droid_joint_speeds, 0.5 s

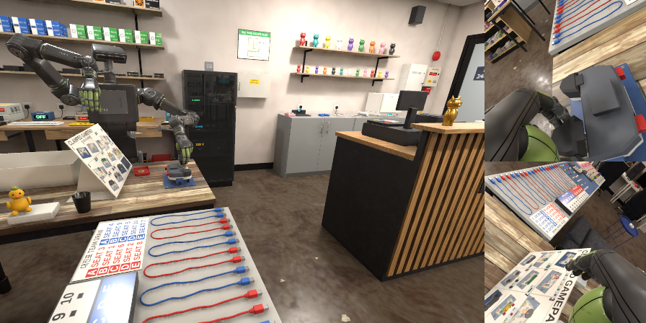R joints 142 24 -114 116 96 -68 87, 424 -45 1107, 0 0 -100, 100 0 0, 96, tips 15 -12 123, 21 106 124, 4 106 125, -13 107 122, -28 104 102. L joints 39 55 -42 102 36 -72 51, 532 338 831, 1 -1 -100, -97 -25 -1, 38, tips 15 -20 124, 23 -73 125, 6 -73 125, -10 -42 56, -22 -41 51. Torso joints 380. Base. Camera 1749 125 1244, -85 41 -32, 42 91 4

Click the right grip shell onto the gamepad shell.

[0.00, 0.00, 0.00, 0.00, 0.00, 0.00, 0.00, 0.00, 0.000, 0.000, 0.000, 0.000, 0.000, 0.000, 0.000, 0.000, 0.000, 0.000, 0.000, 0.000, 0.000, 0.000, 0.000, -0.08, 0.02, -0.01, -0.01, -0.01, 0.11, -0.02, 0.76, 0.000, 0.000, 0.000, 0.000, 0.000, 0.000, 0.000, 0.000, 0.000, 0.000, 0.000, 0.000, 0.000, 0.000, 0.000, 0.000, 0.000, 0.000, 0.000]
